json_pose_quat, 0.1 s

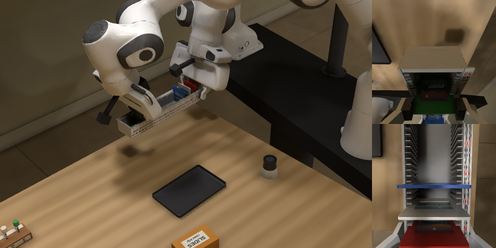R 440 27 892, 33 8 -94, 22 -97 0, 57. L 638 72 922, -33 -8 -94, 21 -98 0, 50. Camera 1079 1111 1675, -40 -71 -58, -86 51 -4
{"right": {"position": [0.440, 0.027, 0.892], "rotation": [0.021, -0.979, -0.110, -0.173], "gripper": 0.057}, "left": {"position": [0.638, 0.072, 0.922], "rotation": [0.020, 0.979, 0.106, -0.172], "gripper": 0.050}}

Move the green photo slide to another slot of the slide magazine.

{"right": {"rotation": [0.021, -0.978, -0.110, -0.175], "gripper": 0.047}, "left": {"gripper": 0.045}}
